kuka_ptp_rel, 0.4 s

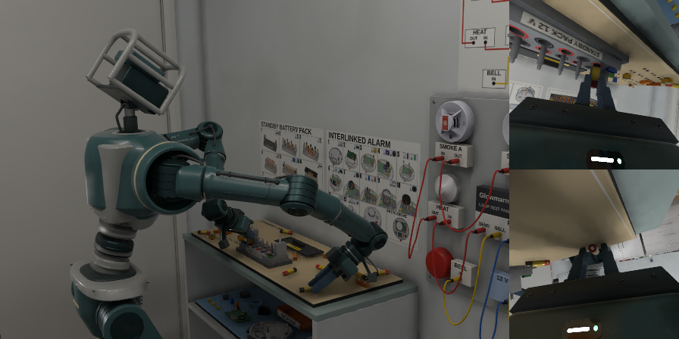R joints 83 39 -122 53 -45 102 -151, 405 -318 27, -72 31 -63, -39 -92 0, 25. L joints 98 -1 -128 116 -129 98 -28, 414 59 76, 72 34 -60, -43 90 0, 13. Torso joints 401. Base. Camera -473 -1561 646, 48 85 -19, 87 -50 -3

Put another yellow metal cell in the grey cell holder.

L: PTP_REL {A1 -0.14, A2 -0.09, A3 -0.11, A4 -0.15, A5 -0.09, A6 -0.05, A7 0.06}
L: GRIP(0.0)
